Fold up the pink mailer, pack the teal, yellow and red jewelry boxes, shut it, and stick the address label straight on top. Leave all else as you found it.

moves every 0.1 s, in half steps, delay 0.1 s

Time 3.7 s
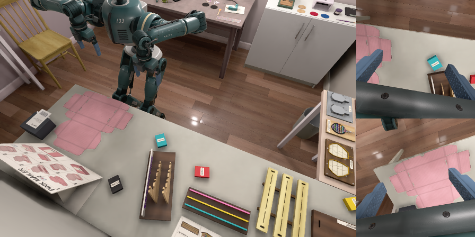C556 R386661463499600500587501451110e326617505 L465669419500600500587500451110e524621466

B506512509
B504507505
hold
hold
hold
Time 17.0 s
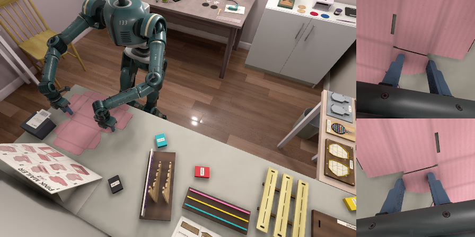C556 R330742422505600498592494461041e320674497 L398743394495600502592506462040e467677427

R515474495507498516500 L489476506493500482500
R520472492510498520500 L482474507490500478500
R522474492508500520500 L482474509490500478500
R506486499500500502500 L495486503498502498500
R489504506492498480500 L513504494508502520500
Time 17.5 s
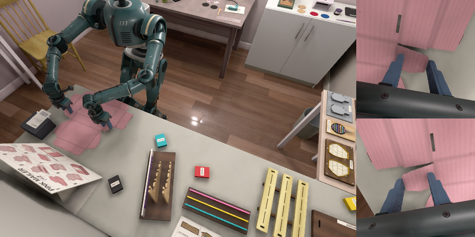C556 R332736421488599505591513462041e325669492 L397736395513599495592486463040e458673426

R478520510489500472500 L522520490513500529500
R478526508489500473500 L520530492511500527500
R489530504491500482500 L511532494507500520500
R500526500494500489500 L502526498504500511500
R509514498 L491516504503500505500
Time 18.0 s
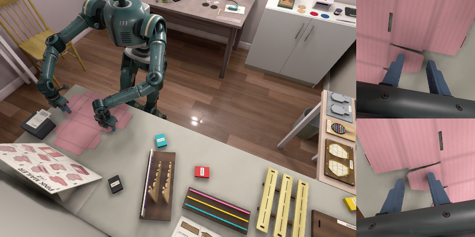C556 R328741423507600497592492462040e317674499 L401742393493600503592508462040e470677427

R513504494 L484504507502500502500
R516490493 L484490507
R511476496 L491478502
R511468496498500498500 L489468504500500502500
R516468493499500494497 L484466507501500504497
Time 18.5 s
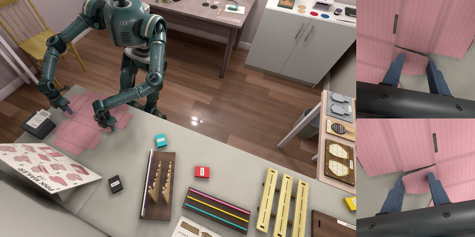C556 R330740422509599496592490462041e318674499 L398741394491599504592510462040e469678427

R520466492498500491500 L480466508504500509500
R527468489494500487496e494486501 L473468511506500513497e502490498
R531476487493500484500 L469478515507500516500e500494498
R535486484493500482496 L463486515507502518497
R537492485493500482500 L463494515507502518500
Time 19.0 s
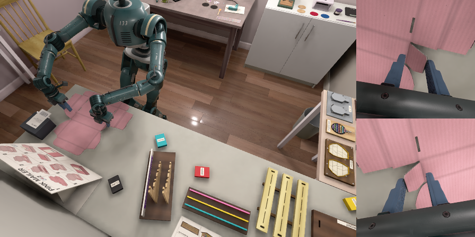C556 R335731420518598492591481462036e317671499 L393732396482598507591519463036e470675426

R535494484493500482497 L465494516507500518497
R535500486493500482500 L465500516509500518500
R535508486493500484500 L465508516509500518500
R531516485492500486500 L467516512505500515500
R529522487494500487500 L472522511504500513500
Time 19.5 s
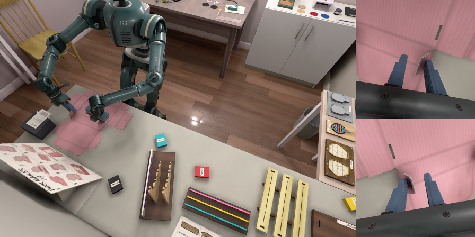C556 R346731416535593486586463464030e319676498 L382732400465593515586538465030e468680427

R525526488 L474526509
R520530492498500498500 L478530508502500502500
R514528492 L487528506
R509520498502500502504 L493520503498500498504
R495490503506500513500 L506492499494498487500
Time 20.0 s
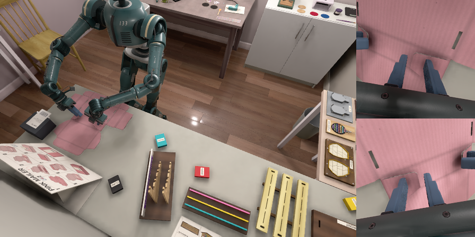C556 R352738413539591484584458465030e323680497 L377739403461591516584542465030e464683429

R482464509510500524508 L520464492490498476506
R465460514511500528500 L535460484489500472500
R457474523513500527500e488462498 L547472486489500473500e504464491
R475488546509500518500e465478522 L552488516491500482500e532478492
R499498571504500509500e444496549 L552498548496500491500e556494496
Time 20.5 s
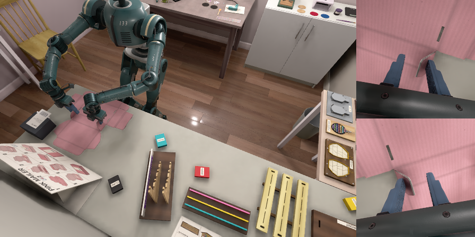C556 R345731418518598492590480462038e318671497 L385732401481598507591520463037e466675426

R506504589e437504564 L557506564499500494500
R503508592502500502500 L563508565499500496503
R499510593504500503500 L568512563499500496500
R497512593503500505500 L572514562501500496500
R495512593 L572514560501500496500
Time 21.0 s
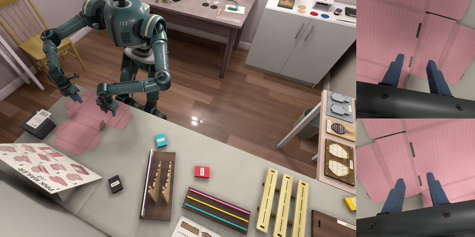C556 R345733442514599494591485462038e303672515 L402734418486599505592515462040e486676428

R493516590504498503500 L569514556499500496500
R493524580504498503500 L560522550499500496500
R495530562504500503500e481502545 L548530539501500496500
R498536534502500502500e494504519 L528538524501500496500
R500538510502500502500 L509540508
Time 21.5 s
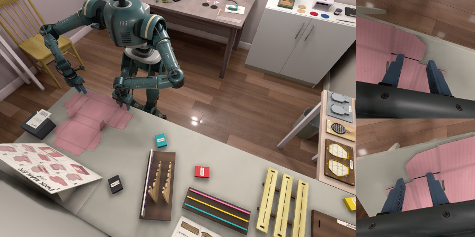C556 R343739463511599496592489462038e297674528 L418740431489599504592511462040e498678433

R500526502 L500526500
hold
hold
R507506497 L491508502500502500500
R516504493500500500503 L483506505
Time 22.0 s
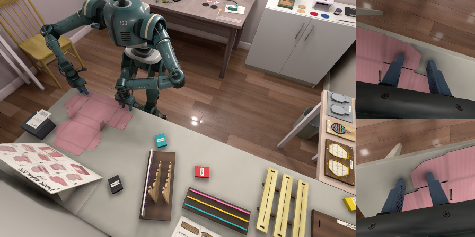C556 R343742463509599496592490462038e298675528 L418743432491600503592510462041e497679433

R522504490500500498500 L474504507
R522502492500500498500 L472502509502500502500
R518494493502500502500 L478494508500500498500
R509486496504500509500 L489486504498500491500
R509478496506500513500 L491478502494500489500e466484486
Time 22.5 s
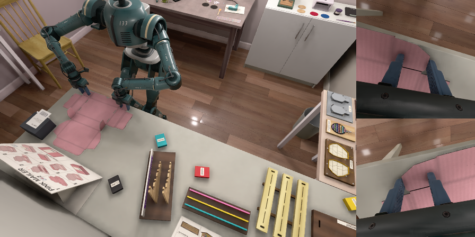C556 R346742462506600498592494461042e300675523 L415742433495600503592506462041e491680431

R513476494507500518500 L489476504491500484500e456484484
R518474493510498520500 L482472507490500478500
R518472491510498520497 L480472507492500478500
R503486496500500502500 L496486501500502498500
R485502505490500480500 L514502492508502520500
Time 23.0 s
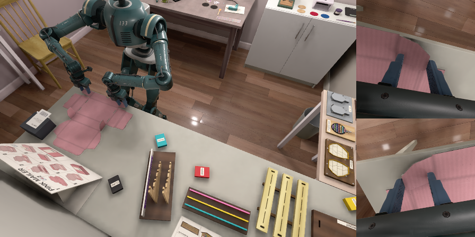C556 R348735461487599506592514462039e303671514 L413736434513599495592486462041e481676427

R478518510487500471500 L522518490511500528500
R480528508488500475500 L518528493511500527500
R489530502493500482500 L509532496508500520500
R498526500496500489500 L500526498504500511500
R509516496 L491516502501500504500
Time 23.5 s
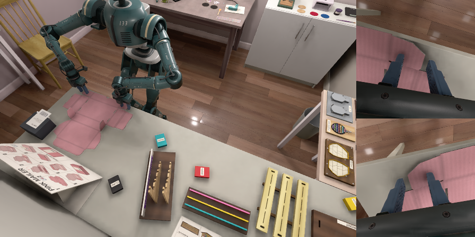C556 R344741463508600497592491462039e298675527 L417742432492600503592509462040e496679432

R515504495498500498500 L484504507
R516488493 L484490507
R509476496 L491476504
R511468494498500498500 L489466504501500504500
R516466493499500496500e497480493 L484466507503500507497
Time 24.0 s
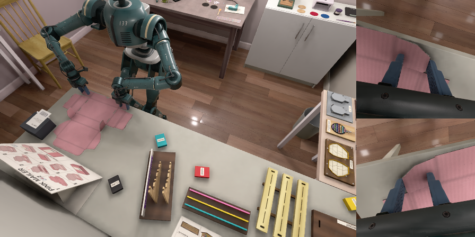C556 R347739462510599496592490462039e298674526 L414739433491600504592510462041e494678431

R522466492498500491500e499486494 L480468508504500509500
R527470489494500487497e498494502 L473470511506500513495
R531478487493500484500 L467476514507500516500
R537486485491498482496 L460486517507502518497
R538494483491500482500 L462496517507502518500
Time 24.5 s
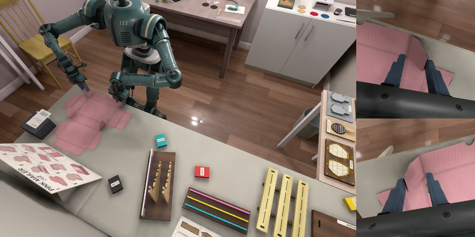C556 R353731459519598492590479462033e298673525 L408731436481598508591520463033e493677431

R535494484493500482497 L465494516508500520497
R535500486493500482500 L465500514509500518500
R533508486493500482500 L467508514507500518500
R531514485493500484500 L467514514505500515500e495514503
R529520487494500487500 L471520513506500513500e493512503
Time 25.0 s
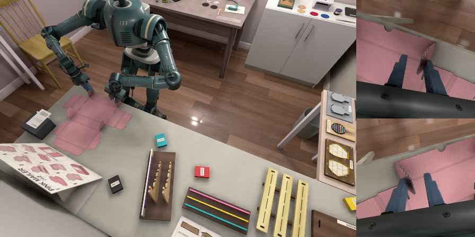C556 R362731455535593486586462464030e300677525 L399731440465593514586537464030e492681431

R525526488 L473526511
R520530490498500498500 L480530508
R516528493 L487528506
R507518497500500502504 L493520503498500498504
R495490503506500513500 L505492497494500489500
